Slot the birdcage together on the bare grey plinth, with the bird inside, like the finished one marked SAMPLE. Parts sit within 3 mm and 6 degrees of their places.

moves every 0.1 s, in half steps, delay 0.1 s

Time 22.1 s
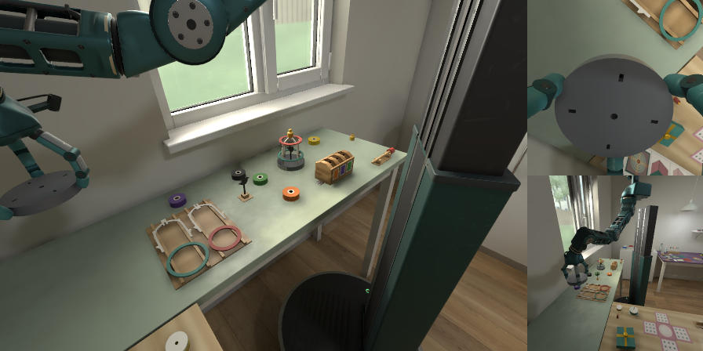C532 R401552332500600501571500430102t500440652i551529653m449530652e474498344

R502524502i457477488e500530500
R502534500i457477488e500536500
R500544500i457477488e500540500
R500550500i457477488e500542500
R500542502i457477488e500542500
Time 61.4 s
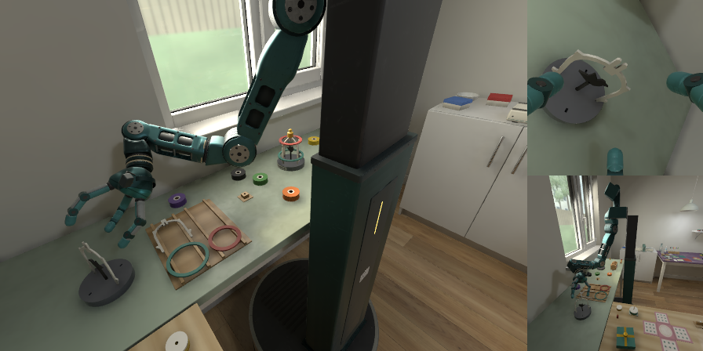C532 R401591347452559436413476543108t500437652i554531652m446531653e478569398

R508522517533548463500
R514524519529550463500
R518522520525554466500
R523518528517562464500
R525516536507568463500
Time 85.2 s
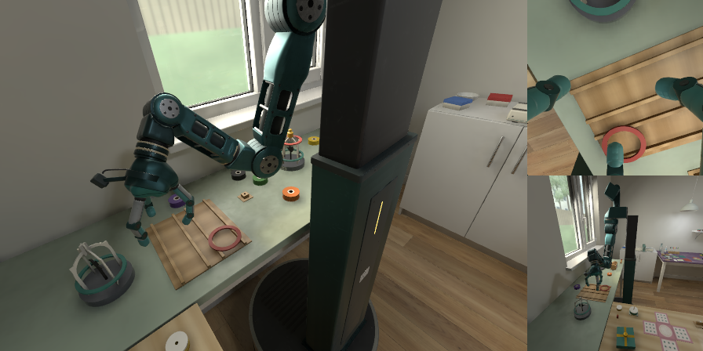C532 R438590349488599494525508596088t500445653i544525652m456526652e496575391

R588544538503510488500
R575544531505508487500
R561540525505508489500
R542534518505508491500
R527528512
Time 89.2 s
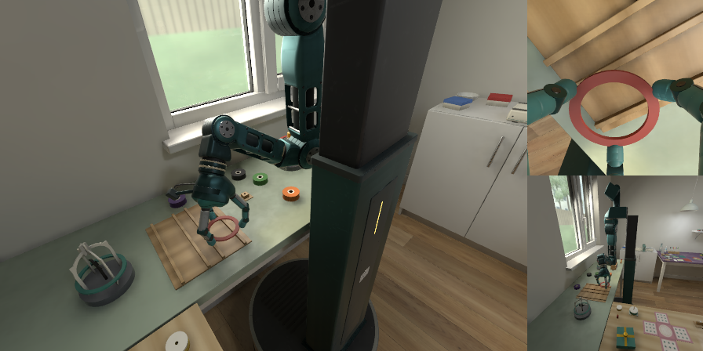C532 R465606360500600500536500593081t500451652i542524652m457525652e523578404

R470468485496494504500
R447456475495492509500
R429448466495492511500
R416446460495490511500
R410448456497490508500
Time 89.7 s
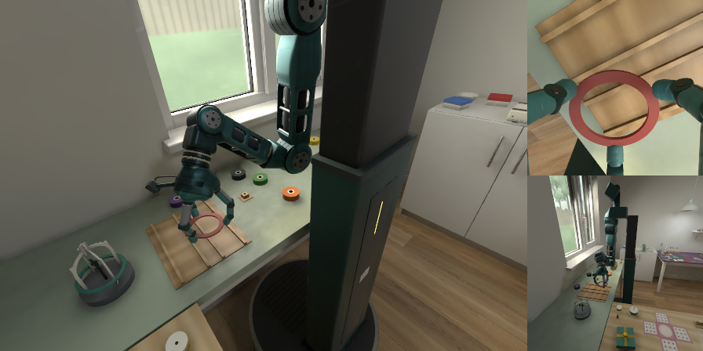C532 R454597355494600496531505595081t500451652i542524652m457525652e511578398

R406450456497492508500
R404452457497494508500
R404454457499494506500
R404456457500492504500
R402462457502492500500
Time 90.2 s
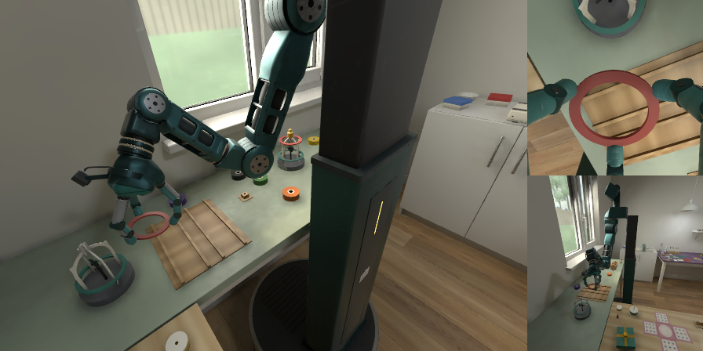C532 R428584343488599493523509597081t500451652i542524652m457525652e484571385

R404470461504492498500
R415490468505494493500
R427510475507494487500
R452524484507494485500
R475528492505496489500
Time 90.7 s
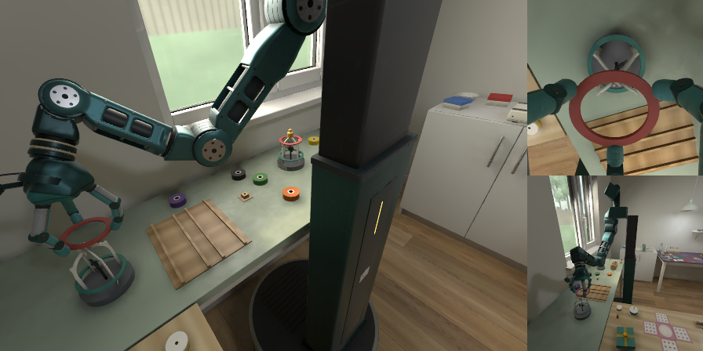C532 R403579333495600498517503599081t500451652i542524652m457525652e462554376

R490520499501498494500
hold
R502502502500500502500
hold
hold
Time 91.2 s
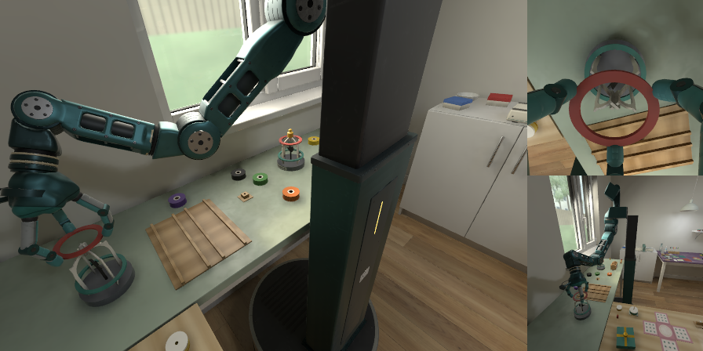C532 R400583333500600500515500599081t500451652i542524652m457525652e458550375

R498516498
R498532500498500500500
R498534500
R500528500
R500526500
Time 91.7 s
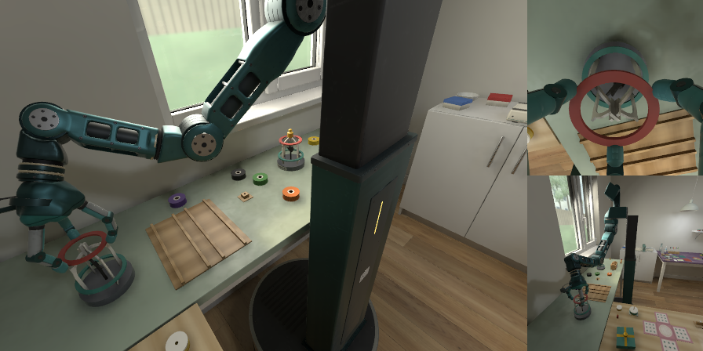C532 R400588332500600499515501599081t500451652i542524652m457525652e460551375

R500522502
R500512502
hold
hold
Rt500508499i490495499m510494499
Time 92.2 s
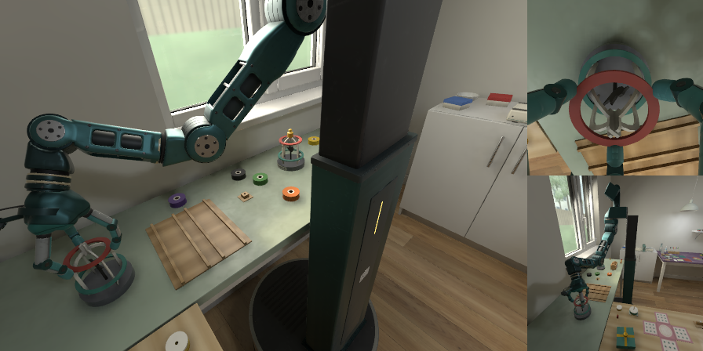C532 R400592333500600499515501599083t500450652i543525653m455526652e461553376

Rt500501500i500500501m500500501
Rt500499500i501500500m499500500
Rt500498500i501501500m499501500
Rt500498500i501501500m499501500
Rt500497500i502501500m498501500
Rt500493500i507504500m494503500
Rt500494500m495503500
Rt500496500i505503500m497502500
Rt500499500
R500492500
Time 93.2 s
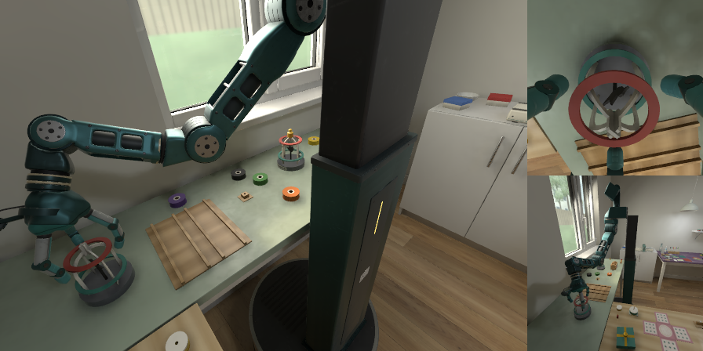C532 R400593333500600499515501599098t500442652i550529652m450529652e461553376

R500478500
R500464500
R500458498
R500466500
R500484500
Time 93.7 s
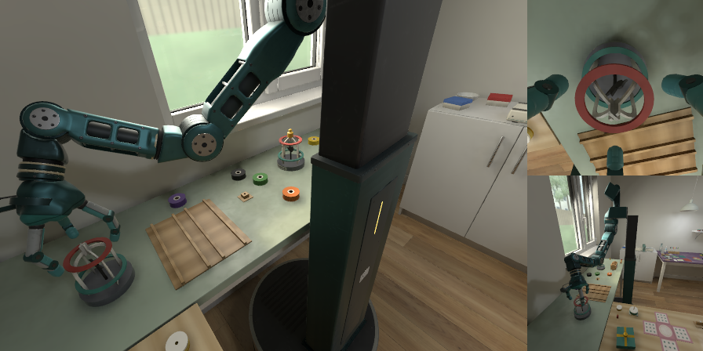C532 R400586332500600499515501599099t500442652i550529652m450529652e459551375

R500496500
hold
hold
R508484517494508501500t500506500i495497500m505497500
R518468541486516501500t500512500i490494500m510494500
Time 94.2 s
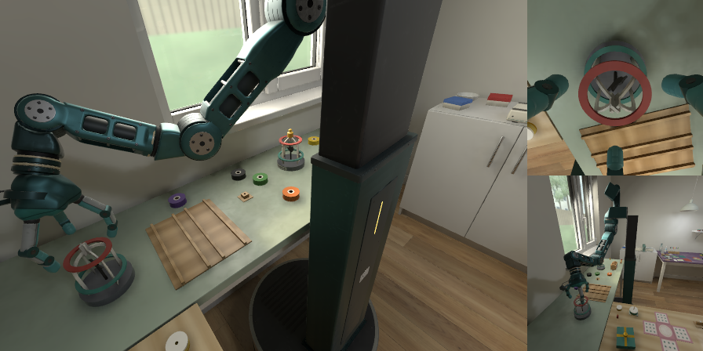C532 R400583333500600499515501599099t500442652i550529652m450529652e459550375

R534464569480522500500t500512500i490494500m510494500
R548466590478526500500t500512500i490494500m510494500
R556478603478526502500t500511500i490494500m510494500
R560492609478526502500t500511500i490494500m510494500
R562500611478524502500t500512500i489494500m510494500
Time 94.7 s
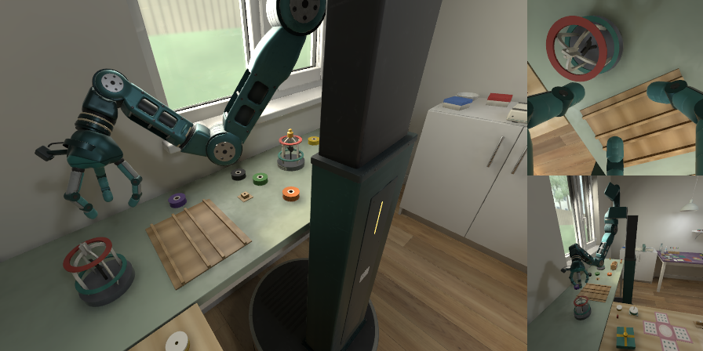C532 R411575354495598480537521591065t500460652i536521653m464521653e469563390

R565504613480524502500t500511500i489494500m511494500
R567506612480526504500t500504499i495497499m505497499
R568508610482526504500t500501500i499499500m501499500
R570510608484528503500t500500501i499500500m501500500
R570510606484530503500t500507499i492495498m508495498
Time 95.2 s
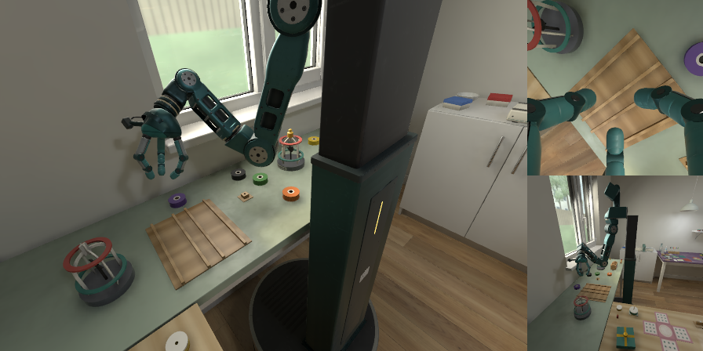C532 R429576384483592464556539573043t500470652i526515652m474515652e492575406

R570508604486532505500t500501500i498499500m502499500
R572508604489534507500t500504499i496498499m504498499
R576506603491536507500t500498501i502501501m498501501
R578504601495540507500
R579504599497542508500
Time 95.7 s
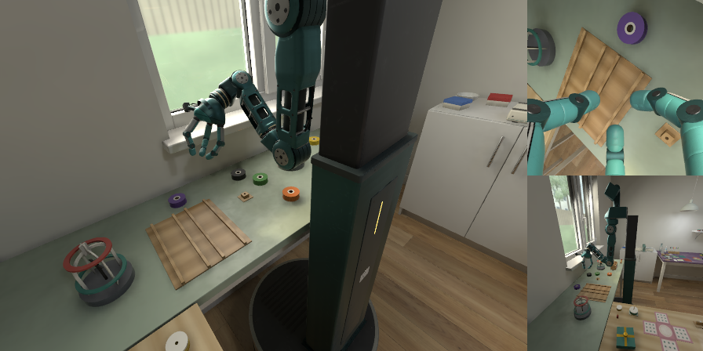C532 R449577412464585461572552546035t500474652i522513652m477513652e514579404

R581502597499544508500
R579498595503546506500
R579496597504548504500
R579494597506550501500
R579490597506550497500
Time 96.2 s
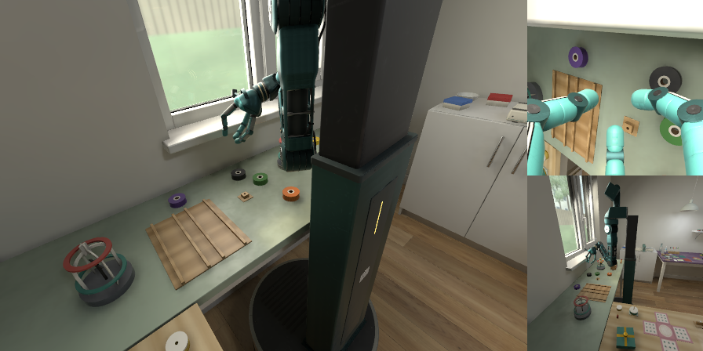C532 R471576439444581482580558513037t500473653i523513652m477514652e517579398

R581486595508548495500
R583486593509544493500
R587486590509540493500
R588486588509538491500
R592490584511536491500
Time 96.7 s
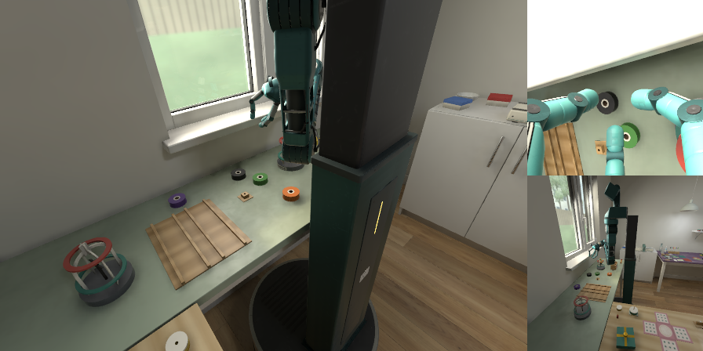C532 R493573465446583511581555483037t500473653i523513652m477514652e520578408

R598492579511532489500
R603496575511528487500
R607500568511528485500
R610510556507528485500
R613520546505526484500
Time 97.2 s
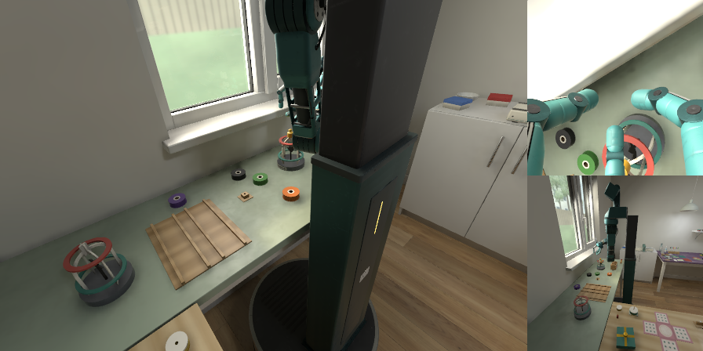C532 R521572485461586532579549465037t500473653i523513652m477514652e529576419

R616530540503524484500
R616538536501524484500
R614542534496524482500
R613544532494522482500
R613548532494522482500
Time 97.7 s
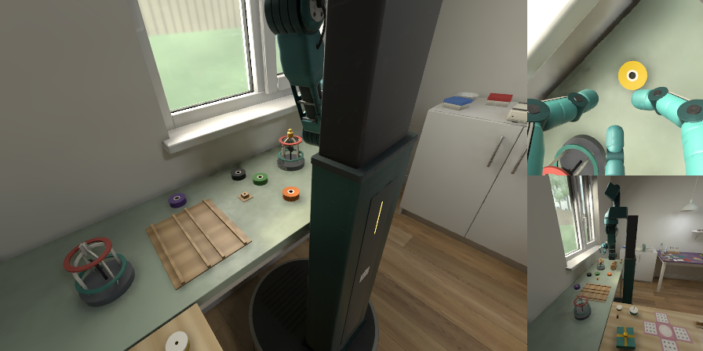C532 R553581494481591538576538447037t500473653i523513652m477514652e538573423

R613550532492522481500
R611550530490520479500
R605550528488518479500
R593550526486518479500
R576546523486516479500
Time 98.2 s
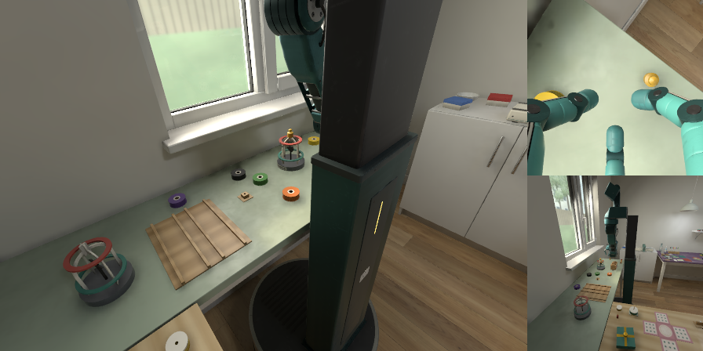C532 R583595502503595530569520431037t500473653i523514652m477514652e548568429

R556538519490510481500
R537528513493506485500
R519516506495504490500
hold
hold
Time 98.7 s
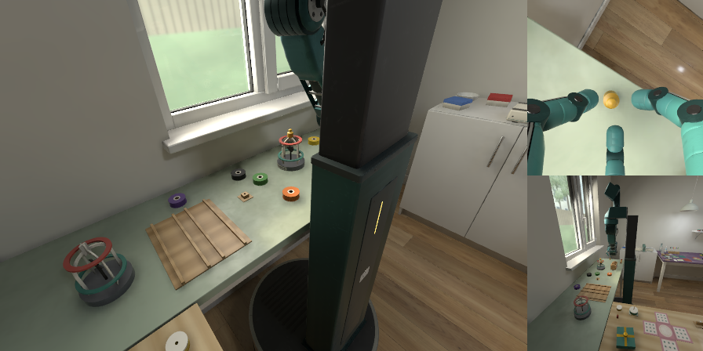C532 R594602505516596522566506425037t500473653i523514652m477514652e551564434

hold
R498522498
R498542498
R498544498
R498538498
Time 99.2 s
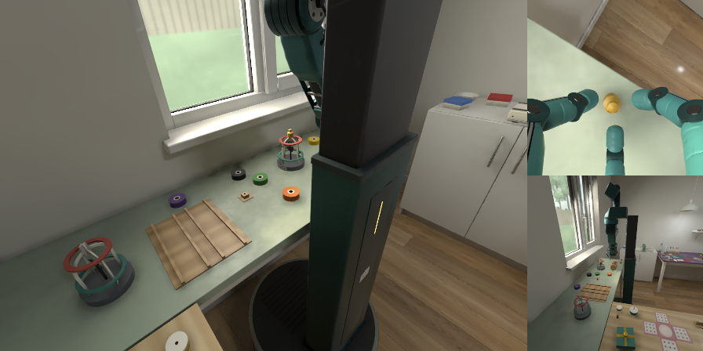C532 R594608505516596522566506425037t500473653i523514652m477514652e550565433

R498534498
R500530500
R500516500
R500504500
hold
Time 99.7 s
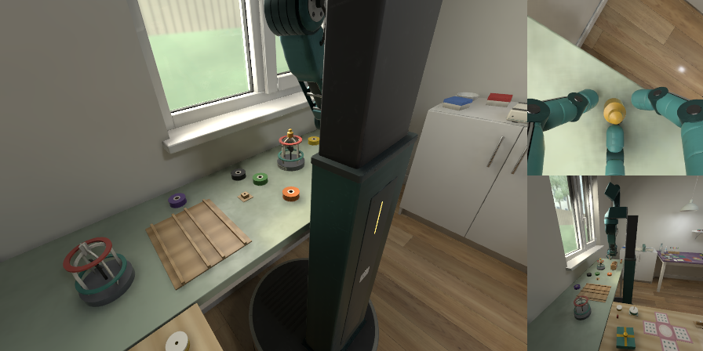C532 R594615505517596522566506425037t500473653i523514652m477513652e549566432

hold
Rt500506500i496498500m503498501
hold
Rt500506500i496498500
Rt500506500i496498500m504498500
Rt500506500i496498500m504498500
Rt500506500i496498500m504498500
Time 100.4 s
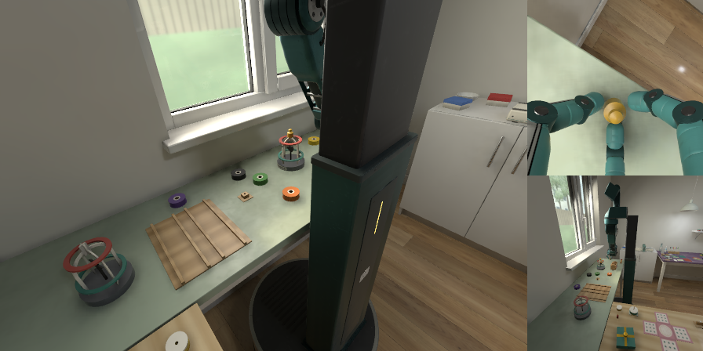C532 R594615505516596522566506425026t500480653i519511652m481511652e549566432

Rt500506500i496497500m504498500
Rt500501500i499500500m501500500
Rt500506497i492496496m508496496
Rt500512493i485492491m515492491
Rt500516491i481489488m519489488
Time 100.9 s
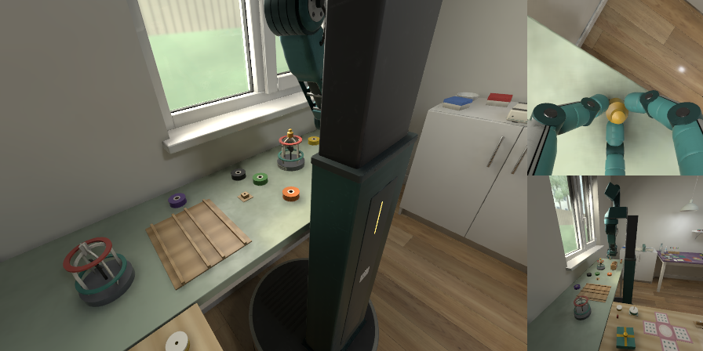C532 R594615505516596522566506425019t500484653i517510653m484509653e549566432

hold
R500488500i483490490
R500470500t500513493
R500460500
R500462500
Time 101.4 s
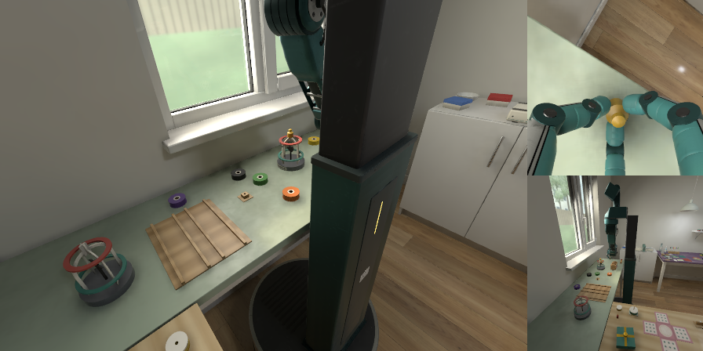C532 R594612505517596522565506425015t500486652i515509651m485509652e549566432

R500474500
R500488500
hold
hold
R482484496502496500500
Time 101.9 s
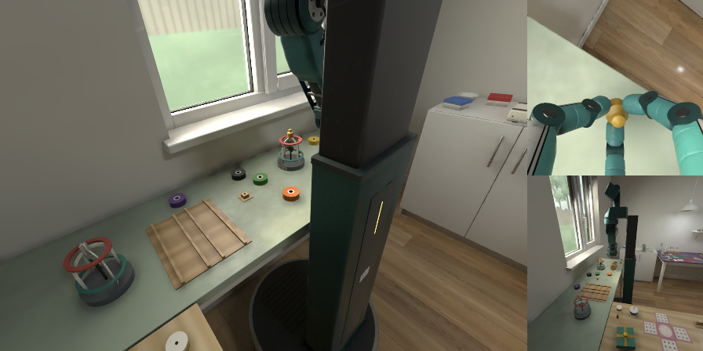C532 R594607505517596522565506425016t500486652i515509651m485509652e550566433

R457468490504492498500
R428458483506488497500
R407454476506486497500
R395452472504484500500
R387454470502484502500
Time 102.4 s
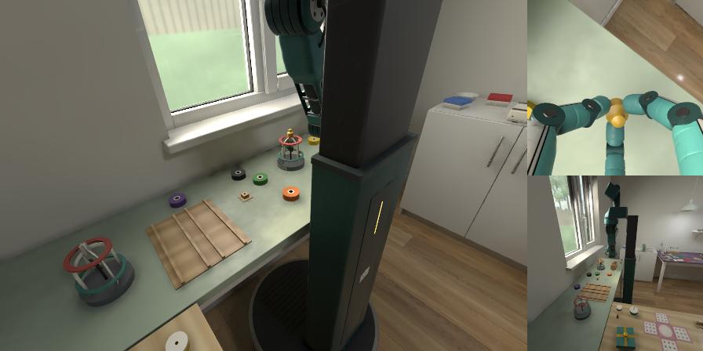C532 R579598501517595528572508431015t500486652i515509651m485509652e542570428

R385458468502484504500
R384462466503484506500
R386462466501484508500
R386464464501484510500
R384466462501482512500
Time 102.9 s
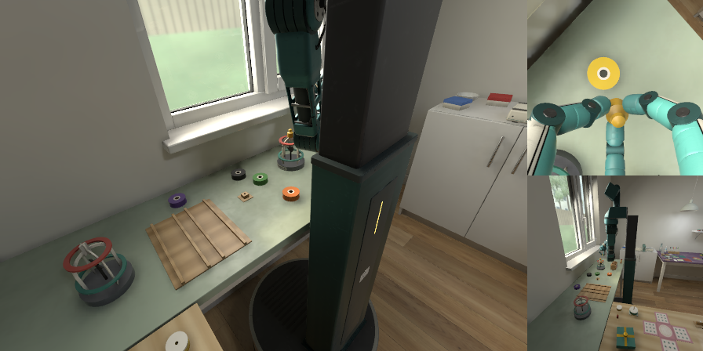C532 R548586493510594532581511442015t500486652i515509651m485509652e530575421

R386468460501480514500
R387470456500476518500i483491491
R389476450498470520500
R392494444496462518500
R398512437497456514500
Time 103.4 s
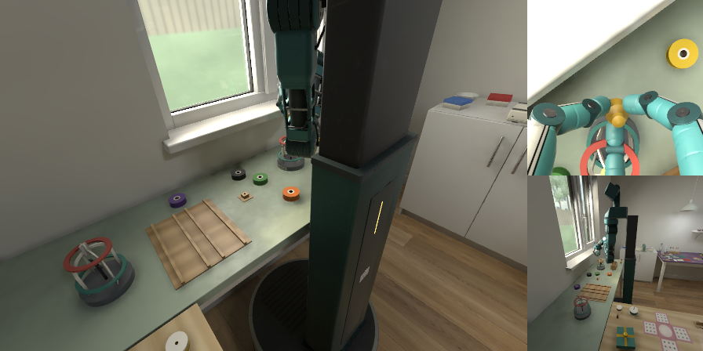C532 R517578481491594533589523460015t500486652i515509651m485509652e522577415

R403532431501452508500i483491491
R409546428502450504500i483492491
R413554424502448498500i483492491
R414556422503446494500i483492491
R416550419503444492500i482492491m519490489
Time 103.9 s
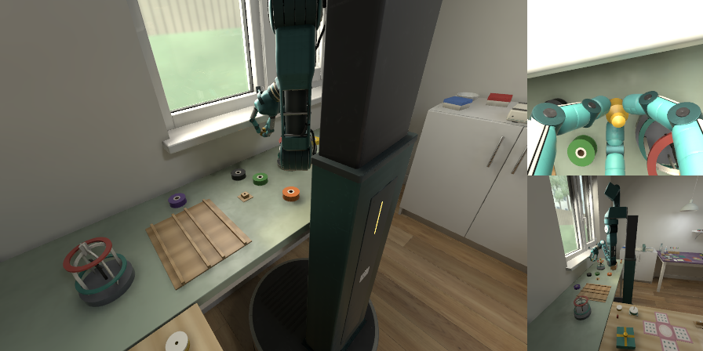C532 R490586462474593525596526502016t500486652i515509651m485509652e517579397

R416542417501442492500i482492491m519490489
R414530416501442492500i482492491m519490489
R414518412501446494500i482492491m519490489
R413508408500448496500i482492491m519490489
R415500405500450498500i482492491m519490489
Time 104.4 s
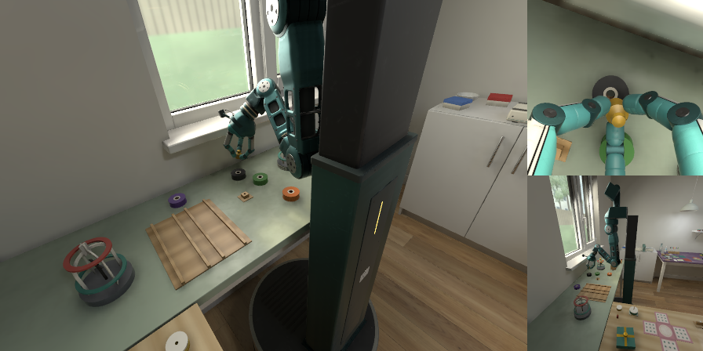C532 R467596439473595513584517551015t500486652i515509651m485509652e523578389

R419490403500454500500i482492491m519490489
R423484401500458504500i482492490m519490489
R424480399500460504500i482492490m519490489
R428478396498464504500i482492490m519490489
R428476396498466504500i482492491m519490489
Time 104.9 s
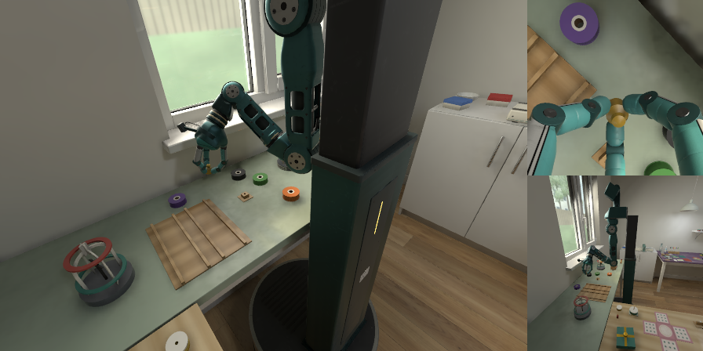C532 R445593412470595504556514581015t500486652i515509651m485509652e520579399

R430476396498468502500i482492491m519490489
R432474394496470502500i482492491m519490489
R434474392496470502500i482492490m519490489
R436472391498472502500i482492490m519490489
R436472391500474500500i482492490m519490489
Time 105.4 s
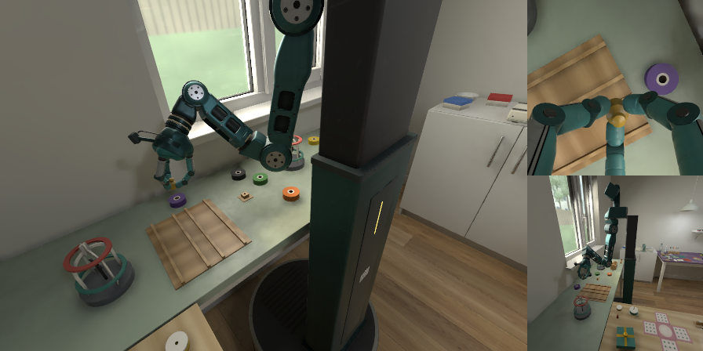C532 R427587383469595494530516594016t500486652i515509652m485509652e500577401

R438472389502474498500i482492491m519490489
R440472389502476498500i482492491m519490489
R442474389505478493500i482492491m519490489
R444478389507478491500i482492490m519490489
R450482398509478491500i482492490m519490489
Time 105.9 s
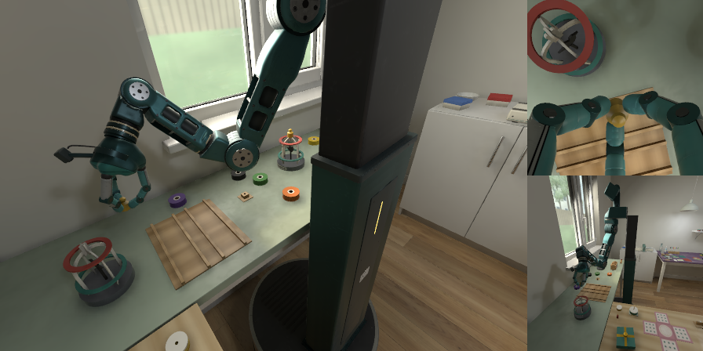C532 R411579353474596491508511599016t500486652i515509652m485509652e476568390

R460488413511482491500i482492490m519490489
R470494432511486491500i482493491m519490489
R479498452509490493500i482493491m519490489
R488500475504494498500i482493491m519490489
Ri482493491m519490489
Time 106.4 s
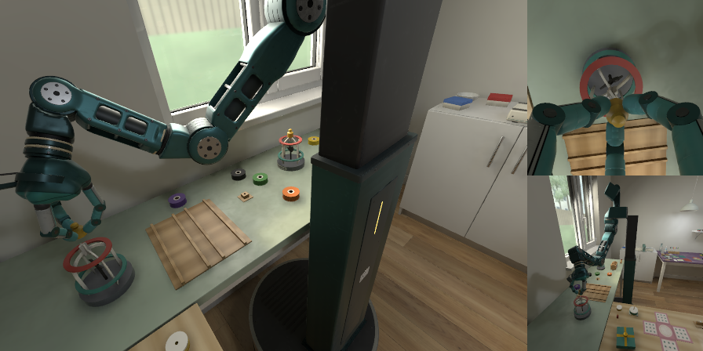C532 R401577332484599498493501600015t500486652i515509652m485509652e461553375

Ri482493491m519490489
Ri482493491m519490489
R500502500i482493491m519490489
R500512500502500500500i482493491m519490489
R500524502502500502500i482493491m519490489
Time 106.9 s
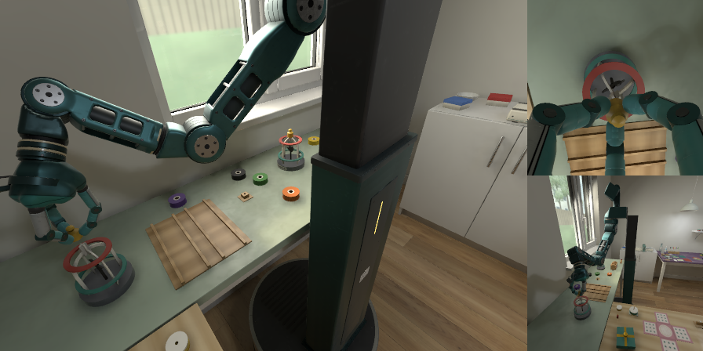C532 R400577332484599498492501600015t500486652i515509652m485509652e461552375

R500524502502500502500i482493491m519490489
R500518502i482493491m519490489
R500514502i482493491m519490489
R500516502i482493491m519490489
R500518500i482493491m519490489
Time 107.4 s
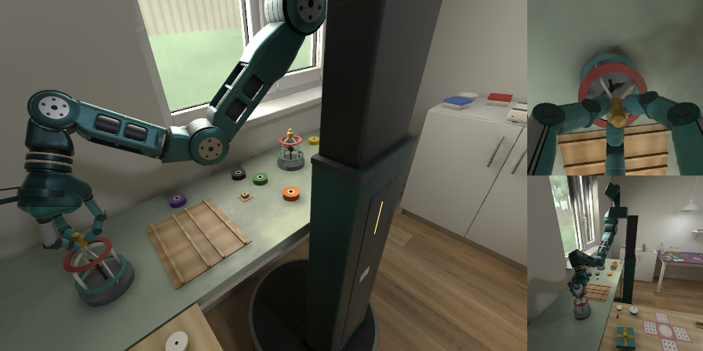C532 R400583332484599500492499600015t500486652i515509652m485509652e463554375

R500518500i482493491m519490489
Ri482493491m519490489
R500504500i482493491m519490489
Ri482493491m519490489
Ri482493491m519490489
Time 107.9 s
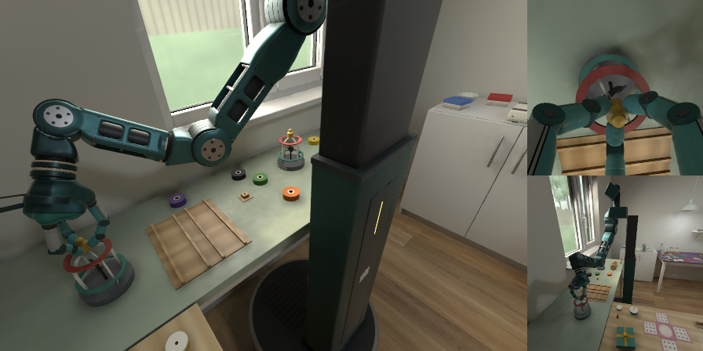C532 R400586332483599500492499600015t500486652i515509652m485509652e463555376

Rt500510495i486495493m515492492
Rt500503499i495498498m505497498
Rt500499500i501500500m499500500
Rt500499500m499501500
R500502500t500498500i501501500m499501500
Rt500498500i502501500m498501500
Rt500492500i505503500m495503500
Rt500490500i508504500m492504500
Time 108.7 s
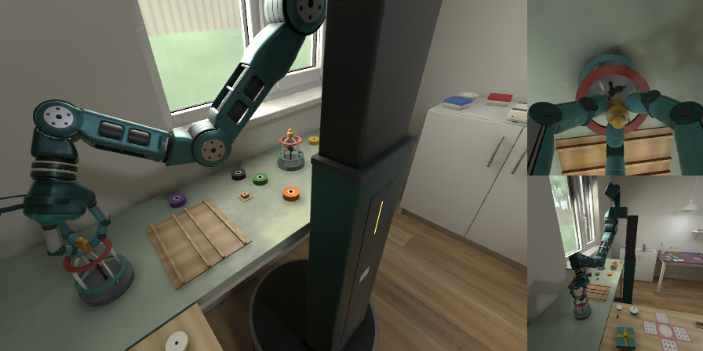C532 R400586332484599500492499600022t500483652i518510652m482510652e464555376

Ri505503500m495503500
hold
R500496500
R500484500t500499500
R502470500
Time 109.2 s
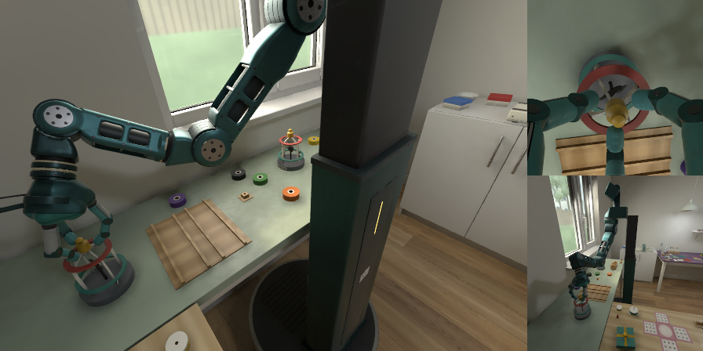C532 R400586332484599500492499600037t500473652i523513652m477513652e464555376

R504456502498500502500
R509446505496500504500
R524442516493500513500
R538442523488500521500
R540450524488500521500
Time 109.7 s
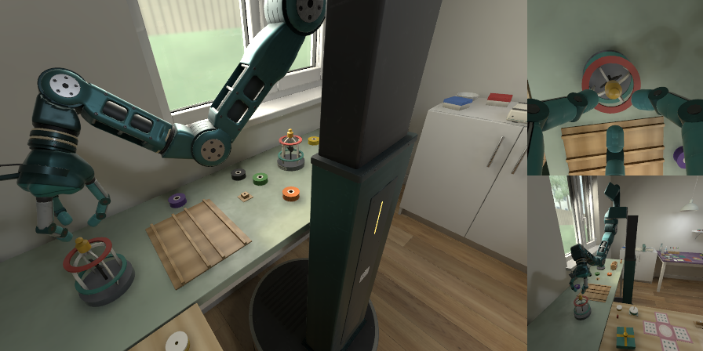C532 R404572334476597495492503600037t500473652i523513652m477513652e463555376

R532460519491500515500
R517478510495500509500
hold
hold
hold
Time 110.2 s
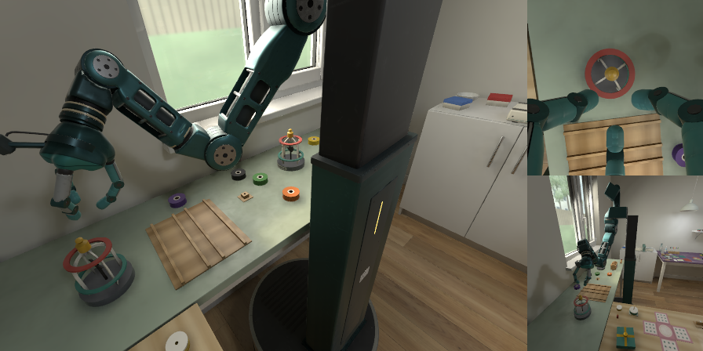C532 R409565337466593489492508599037t500473652i523513652m477513652e469561379

hold
hold
hold
hold
hold
hold
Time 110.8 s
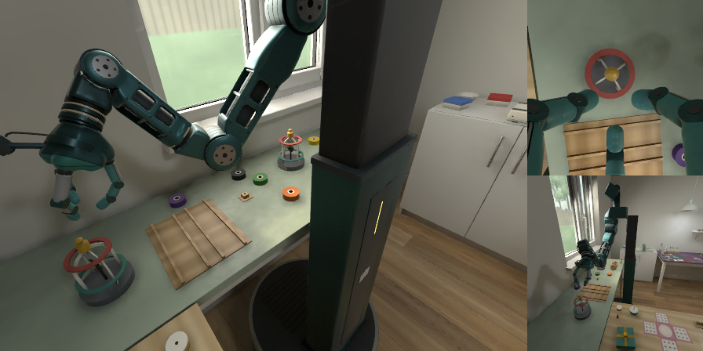C532 R409565337466594489492508599037t500473652i523513652m477513652e469560379

hold
hold
hold
hold
hold
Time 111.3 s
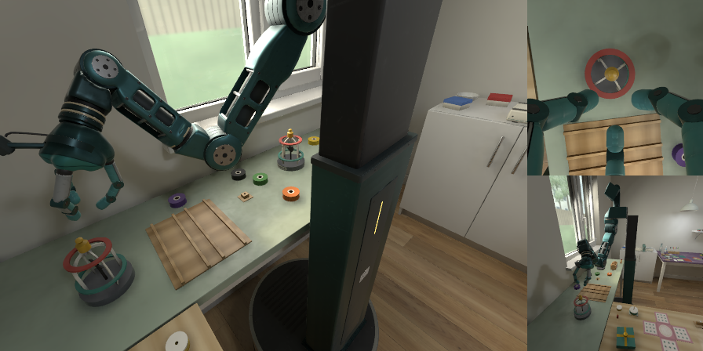C532 R409565337466594489492508599037t500473652i523513652m477513652e469560379

hold
hold
hold
hold
hold
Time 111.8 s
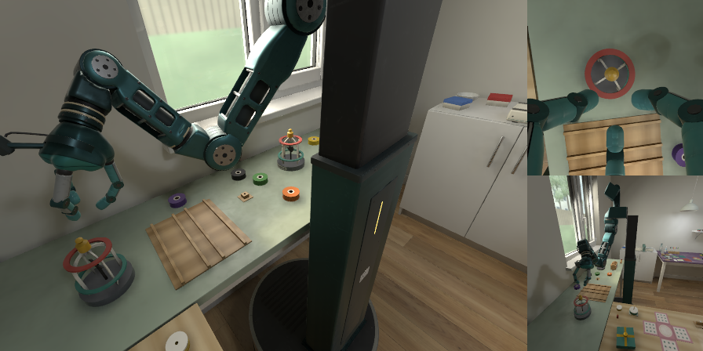C532 R409565337466594489492508599037t500473652i523513652m477513652e469560379

done
